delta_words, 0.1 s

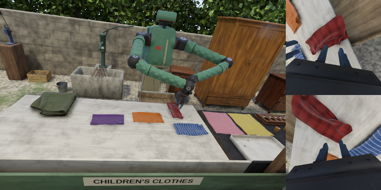R 395 664 1063, -15 99 7, 76 16 -63, 36. L 463 671 1223, -35 90 -25, 57 42 71, 34. Base. Camera 1565, 6 48 87, 99 -12 0

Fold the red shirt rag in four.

R left 9 down 1 away 6 cw 7 tipright 3 L left 1 up 1 near 5 tipaway 5 ccw 6 open 4 B500500500
